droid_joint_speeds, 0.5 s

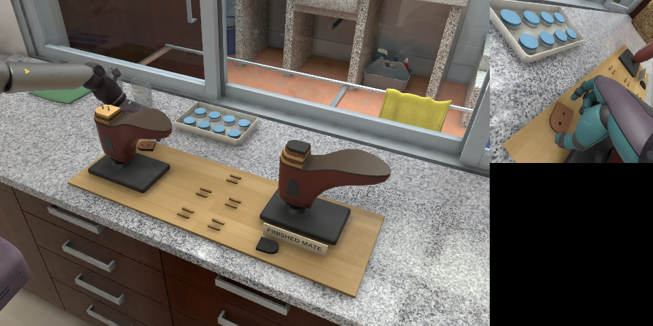R joints -34 73 -57 64 20 54 75, 692 -27 45, 0 0 -100, 26 -97 0, 43, tips 15 7 124, 15 87 125, 6 43 74, -10 40 66, -22 39 60. Torso joints 774. Base. Camera -237 -674 785, 75 26 -61, 33 -94 0

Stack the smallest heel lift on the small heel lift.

[-0.01, 0.06, 0.01, 0.00, 0.00, -0.04, 0.05, 0.55, 0.000, 0.000, 0.000, 0.000, 0.000, 0.000, 0.000, 0.000, 0.000, 0.000, 0.000, 0.000, 0.000, 0.000, 0.000, 0.000, 0.000, 0.000, 0.000]
